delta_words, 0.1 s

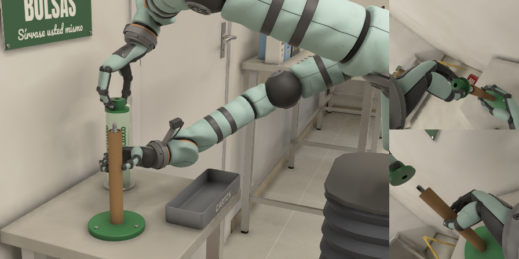R -152 382 989, -20 0 -98, -98 0 20, 22, tips 12 20 104, 17 55 105, 3 55 105. L -146 245 982, 0 100 0, 64 0 77, 25, tips 14 -20 104, 18 -57 105, 3 -58 105. Base. Camera 519, 1 29 96, 100 -2 0

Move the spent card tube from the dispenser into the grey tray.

R right 0 tipaway 0 close 15t499511497i500494498m500496499 L right 13 up 9 near 15 cw 9 close 15t500491498i500507498m500503499 B500500500
